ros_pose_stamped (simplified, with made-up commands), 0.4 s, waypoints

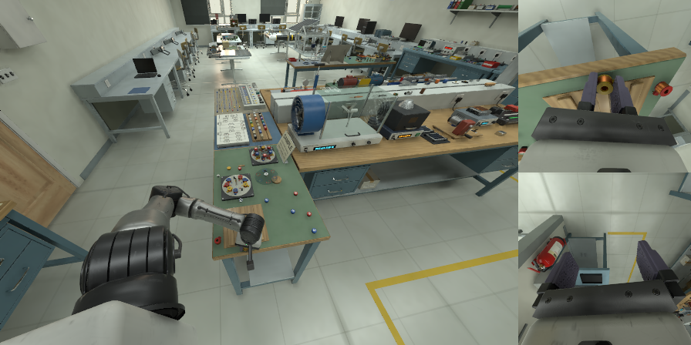R 363 -514 478, 0 0 -100, 0 100 0, 94. L 245 374 21, -16 9 -98, -88 45 18, 24. Base. Head 69 45. Camera 189 76 750, 25 67 -70, 93 -36 0
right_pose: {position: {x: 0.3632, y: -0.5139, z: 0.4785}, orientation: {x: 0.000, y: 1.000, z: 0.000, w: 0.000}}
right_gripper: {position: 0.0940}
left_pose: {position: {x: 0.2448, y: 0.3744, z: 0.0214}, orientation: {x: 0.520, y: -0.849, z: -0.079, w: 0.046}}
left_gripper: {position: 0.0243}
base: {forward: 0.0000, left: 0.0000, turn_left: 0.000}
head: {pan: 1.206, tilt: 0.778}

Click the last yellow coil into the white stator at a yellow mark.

right_pose: {position: {x: 0.3631, y: -0.5136, z: 0.4784}, orientation: {x: 0.000, y: 1.000, z: 0.000, w: 0.000}}
left_pose: {position: {x: 0.2492, y: 0.4096, z: 0.0886}, orientation: {x: 0.468, y: -0.880, z: -0.072, w: 0.034}}
left_gripper: {position: 0.0003}
base: {forward: 0.0002, left: 0.0000, turn_left: -0.001}
